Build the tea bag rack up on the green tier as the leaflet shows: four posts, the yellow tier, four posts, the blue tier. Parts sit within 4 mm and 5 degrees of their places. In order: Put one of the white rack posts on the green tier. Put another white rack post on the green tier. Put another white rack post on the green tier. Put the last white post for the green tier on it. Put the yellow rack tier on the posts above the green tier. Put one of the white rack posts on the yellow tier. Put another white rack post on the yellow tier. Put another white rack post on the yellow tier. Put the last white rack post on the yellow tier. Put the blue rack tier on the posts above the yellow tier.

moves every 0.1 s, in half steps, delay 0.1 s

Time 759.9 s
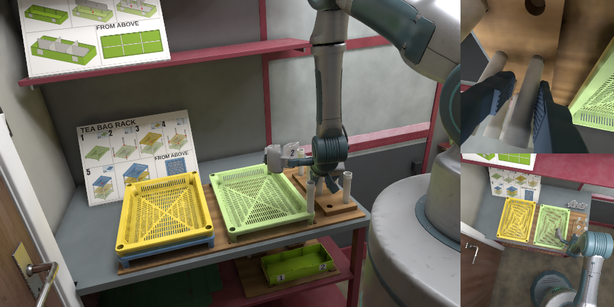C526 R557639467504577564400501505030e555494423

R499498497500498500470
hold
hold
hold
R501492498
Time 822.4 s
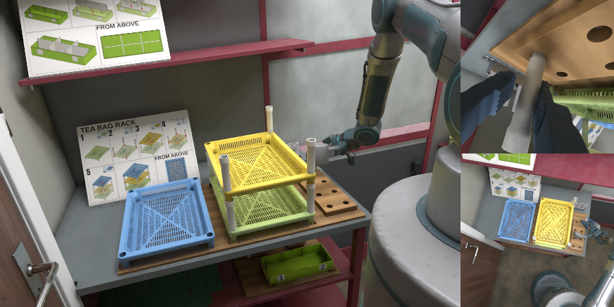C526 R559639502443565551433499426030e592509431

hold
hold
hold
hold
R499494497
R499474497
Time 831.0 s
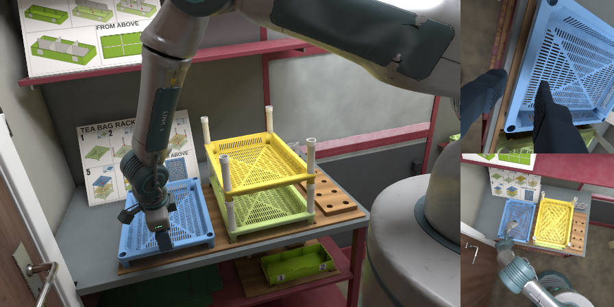C526 R443632408491591540479459589040e495490365

hold
hold
hold
hold
hold
R506496501
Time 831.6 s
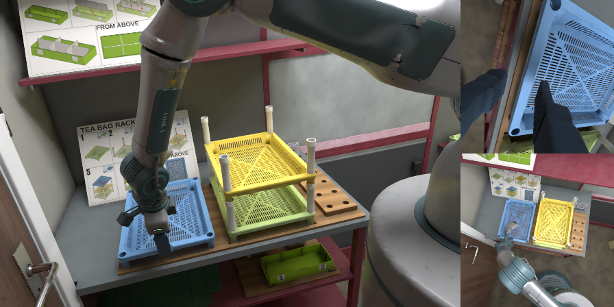C526 R443632408490592539479460589040e495490366

hold
hold
R503498499
hold
R501510503
R500532511
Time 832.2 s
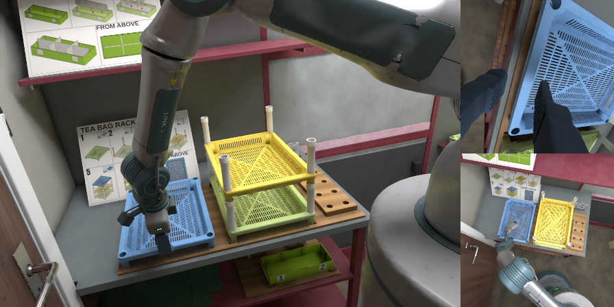C526 R444633409490592539479460589040e494490366

R498550519
R497558523
R499550517
R501530507
R503510499
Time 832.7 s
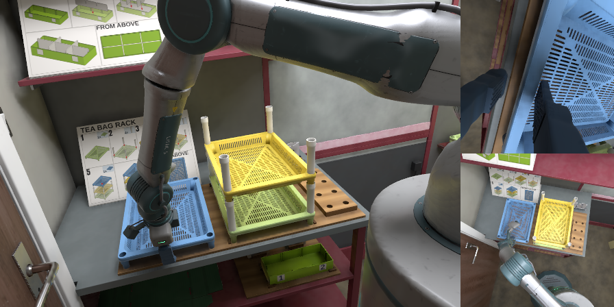C526 R442646413491592539479460589040e491503370

R503500497
hold
hold
R503498499500500500460
hold
hold
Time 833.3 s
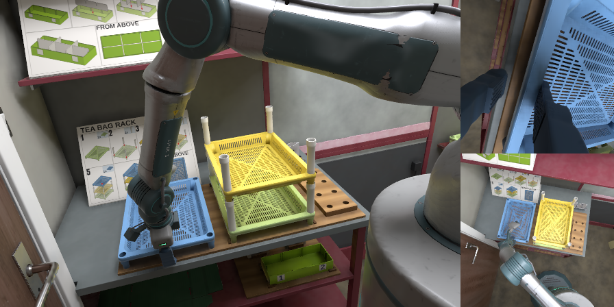C526 R442646413491592539479460589040e491503370

hold
hold
hold
R504486500
R504468500502500501500
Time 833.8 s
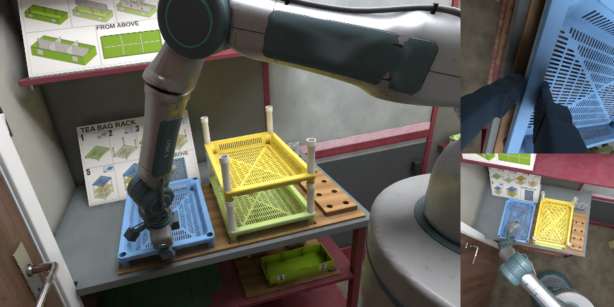C526 R442646413491592539479460589019e491502370

R503448499
R501434498504500502500
R502422494504500502500
R504410491
R508402486
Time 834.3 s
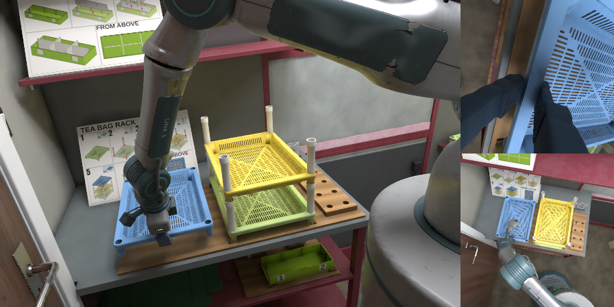C526 R443631412490592539480460589019e496487367

R510400482
R513400479
R518400477
R523402477
R530404480
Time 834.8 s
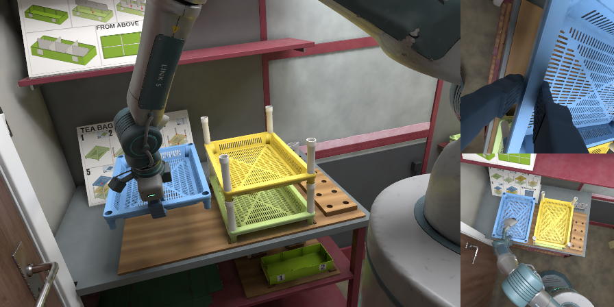C526 R446604407490591539480460589019e508467360

R539408484
R550412489
R562418498
R572428509
R581442519503502499500
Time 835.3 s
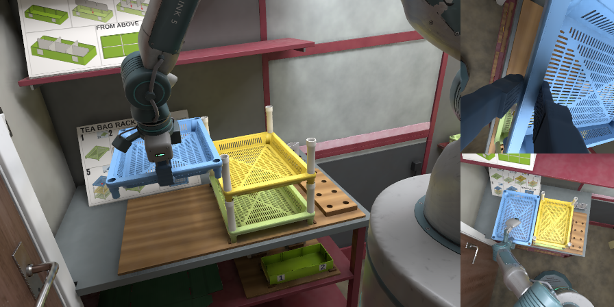C526 R458581404489591539479460589019e527450355

R586456528
R590468534
R592478539
R590486543
R589494547
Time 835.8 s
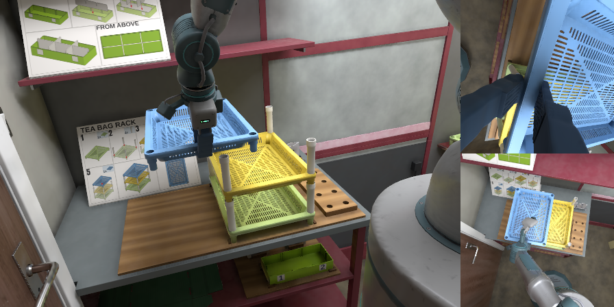C526 R482573413489592539479460589019e543441355

R591498547
R591500547
R587502546
R583502540
R572500531
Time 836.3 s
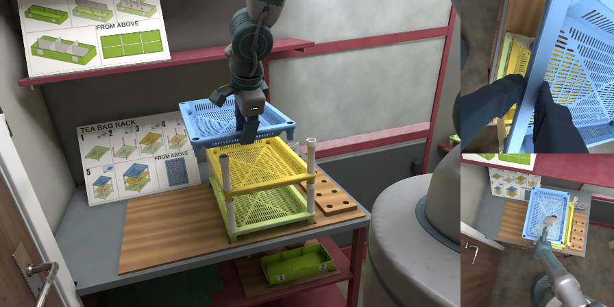C526 R505574425489592539480460589019e554439360

R557496520
R535494509
R514494502
hold
R500494500
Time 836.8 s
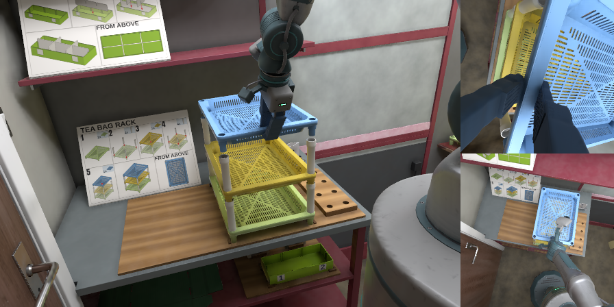C526 R515575429490591539480460589019e557438361

hold
R502498501504500502500
R501510503
R501518503
R500518500
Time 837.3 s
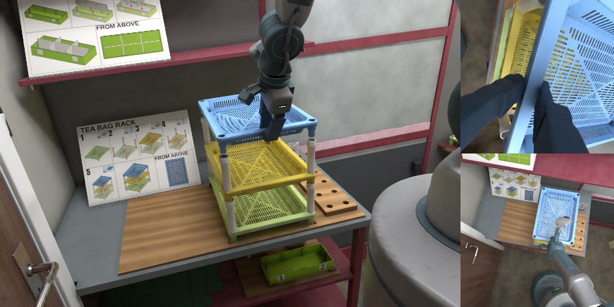C526 R515577429490591540480459589019e555439363

R501514498
R501506498
R501502498
R501502498
R500500500503500499500
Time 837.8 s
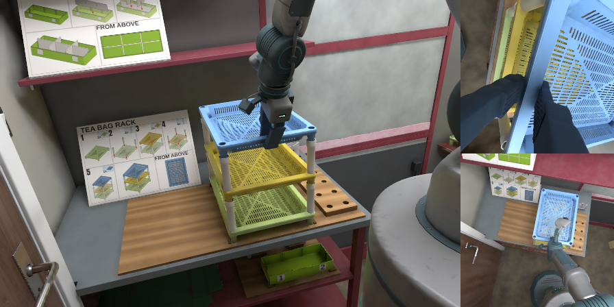C526 R515581429490591540480459589019e553441365

hold
hold
hold
R502498501500500500521
hold
hold
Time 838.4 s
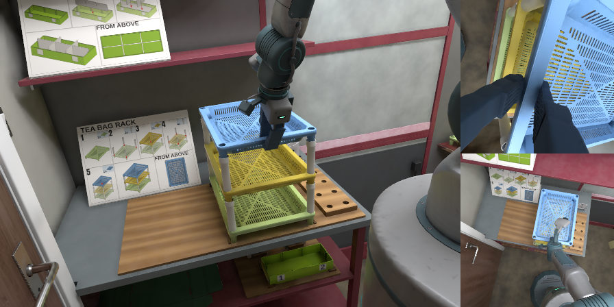C526 R515582429490592539480460589027e553441366

hold
R502484494
R504464491
R507444483504504500500
R509430473512512503500
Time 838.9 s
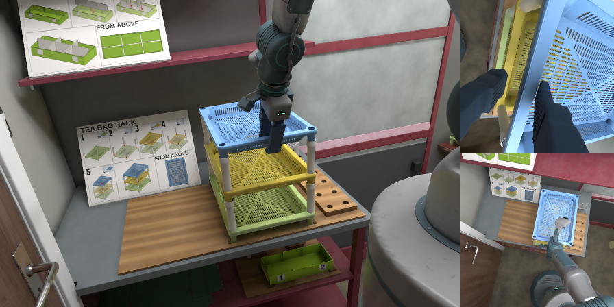C526 R515577428490591540481459589040e557438360

R511426470516516503530
R510430472518518503500
R506448481514516502500
R503476493
hold
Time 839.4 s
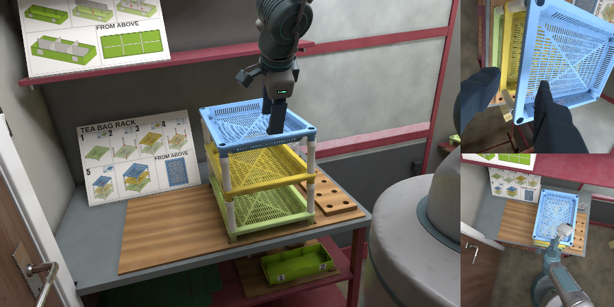C526 R517560422495584553493446584069e566433346

hold
R503498497
hold
hold
hold
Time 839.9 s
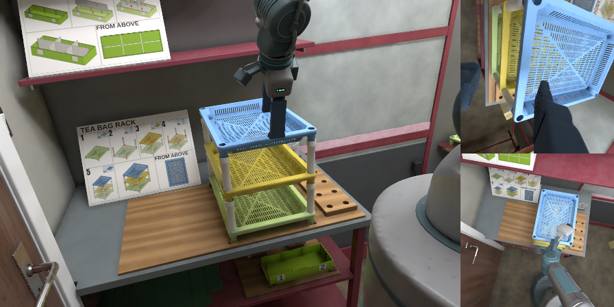C526 R517560422495585553493447584070e566433346

hold
R503498499
hold
hold
hold
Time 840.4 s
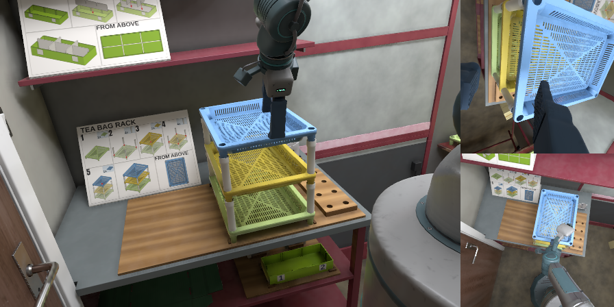C526 R517560422495585553493447584070e566433346

hold
hold
hold
hold
hold
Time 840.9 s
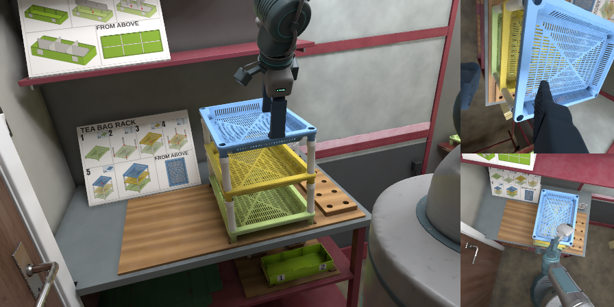C526 R517560422495585553493447584070e566433346

done
